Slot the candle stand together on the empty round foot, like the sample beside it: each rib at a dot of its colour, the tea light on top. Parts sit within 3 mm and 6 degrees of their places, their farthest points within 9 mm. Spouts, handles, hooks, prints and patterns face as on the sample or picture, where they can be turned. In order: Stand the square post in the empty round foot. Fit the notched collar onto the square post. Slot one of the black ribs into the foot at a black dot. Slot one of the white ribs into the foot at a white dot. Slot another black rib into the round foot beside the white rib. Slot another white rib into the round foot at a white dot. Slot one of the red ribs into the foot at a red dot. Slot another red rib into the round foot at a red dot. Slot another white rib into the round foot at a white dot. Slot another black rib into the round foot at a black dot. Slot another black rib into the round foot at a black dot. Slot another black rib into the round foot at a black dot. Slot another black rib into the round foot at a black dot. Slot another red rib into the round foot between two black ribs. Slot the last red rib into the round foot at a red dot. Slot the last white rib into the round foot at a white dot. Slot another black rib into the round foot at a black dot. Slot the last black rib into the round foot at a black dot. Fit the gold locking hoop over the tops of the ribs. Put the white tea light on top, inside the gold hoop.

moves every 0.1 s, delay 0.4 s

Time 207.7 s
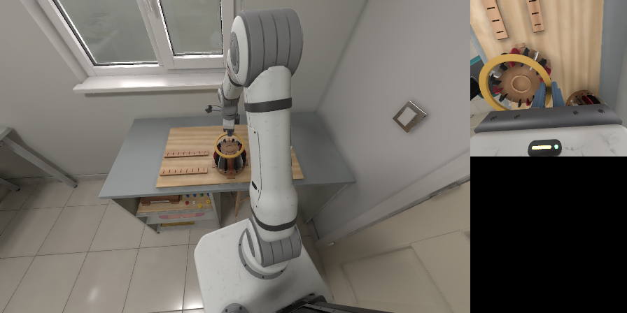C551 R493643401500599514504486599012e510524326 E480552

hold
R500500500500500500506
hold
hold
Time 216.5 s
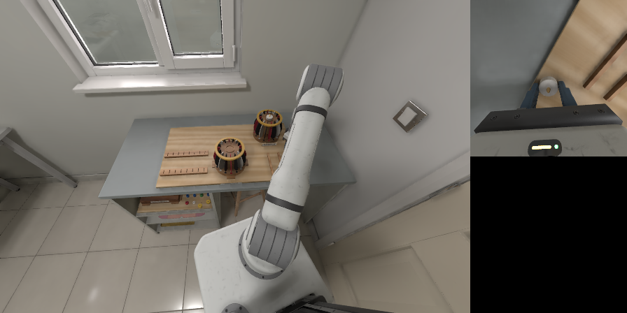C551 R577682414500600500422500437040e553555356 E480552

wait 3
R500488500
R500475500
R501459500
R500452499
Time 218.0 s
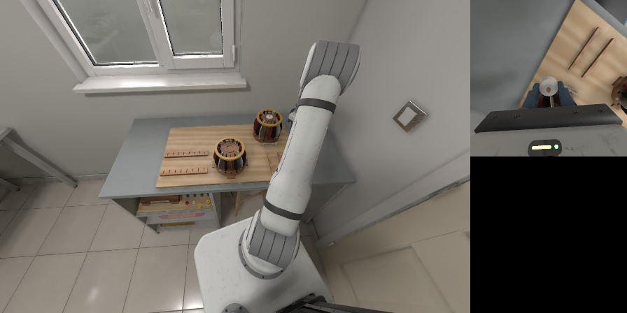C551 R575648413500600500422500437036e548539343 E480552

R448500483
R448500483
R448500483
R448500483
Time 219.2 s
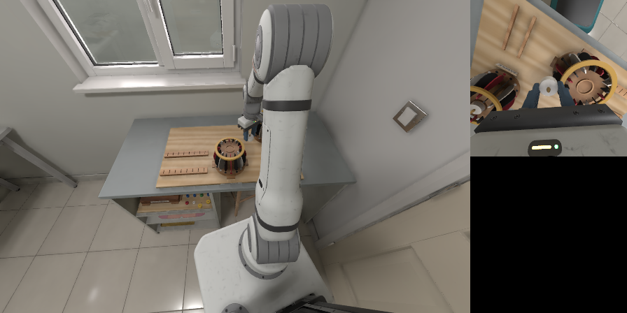C551 R514642393501600500422501437036e520522324 E480552

R483514494
R492517498
R498512499
hold
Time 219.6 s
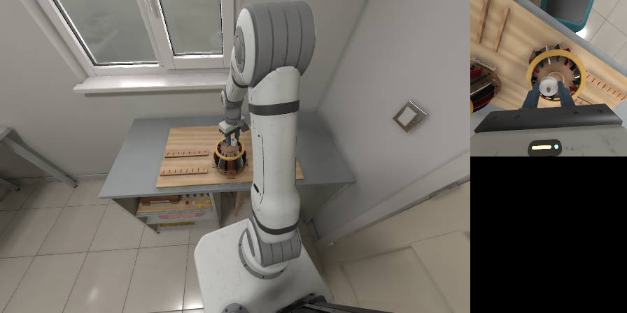C551 R495643387501600500422501437036e512521321 E480552

hold
hold
hold
hold
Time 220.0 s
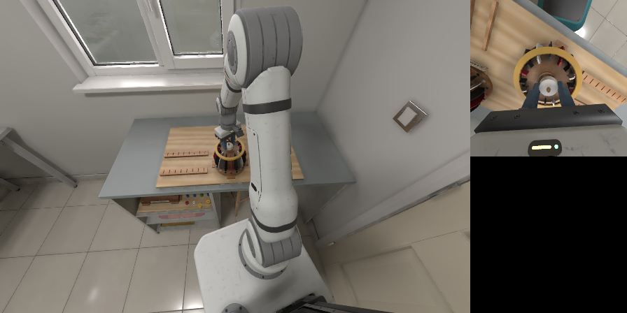C551 R492648385500600500422500437036e509523323 E480552

hold
R502502500
R503506501
R502508501
R501508500
hold
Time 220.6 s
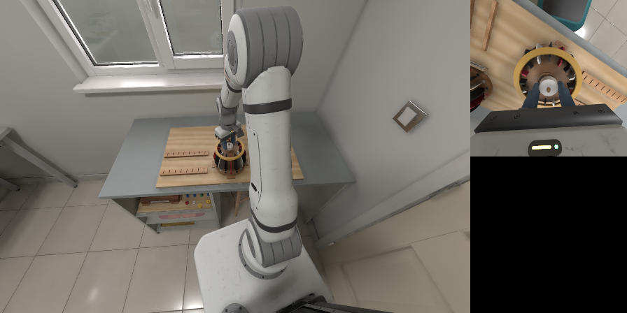C551 R492648385500600500422500437036e509523324 E480552

hold
hold
R500500500500500500511
hold
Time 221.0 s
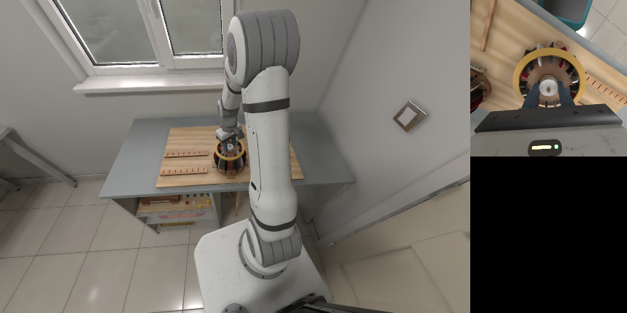C551 R493651386500600500422500437036e509524326 E480552

hold
hold
hold
hold
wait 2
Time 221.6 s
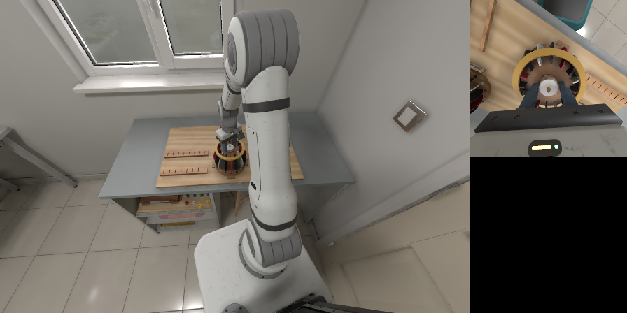C551 R493651386500600500422500437047e509524326 E480552

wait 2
R500490500
R500480500
R500468499
R500461499
R500457500
R500458501500500500523
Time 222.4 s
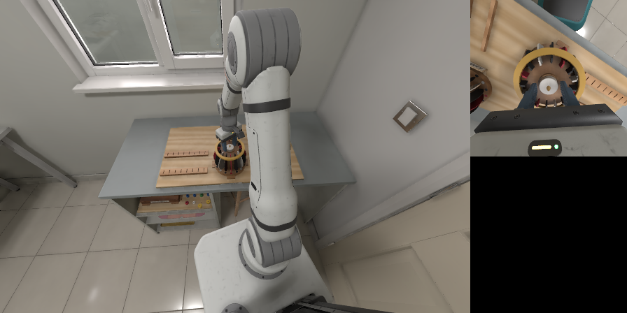C551 R493649385500600500422500437047e510524325 E480552

R500466500
R500474500
R500486500
hold
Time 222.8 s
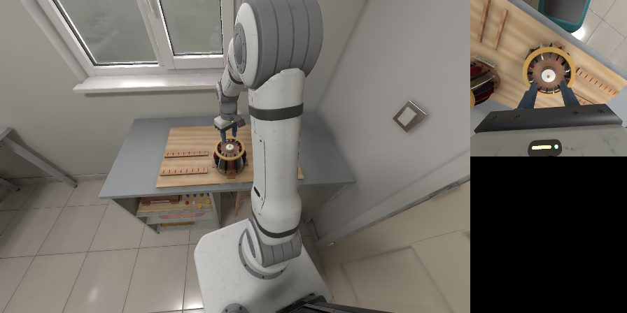C551 R493633385500600501422500437047e512519316 E480552

hold
hold
hold
hold
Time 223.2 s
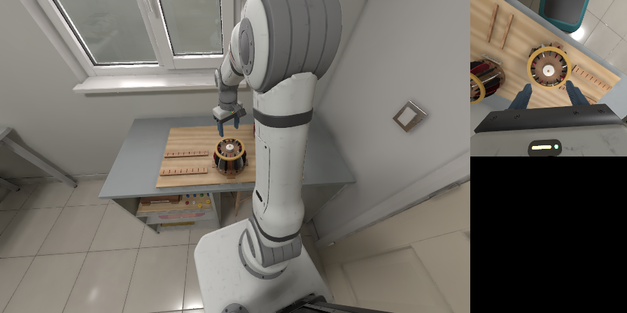C551 R493624386500600501422500437070e514516310 E480552

hold
hold
hold
hold
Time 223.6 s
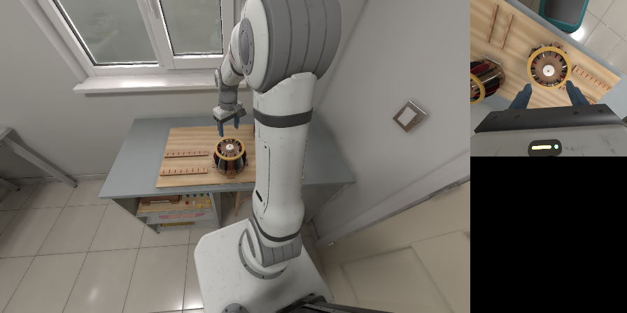C551 R493624386500600500422500437070e514516310 E480552

hold
hold
hold
hold
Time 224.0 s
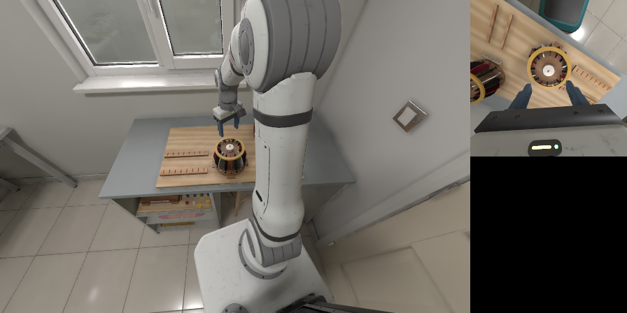C551 R493624386500600500422500437070e514516310 E480552

done
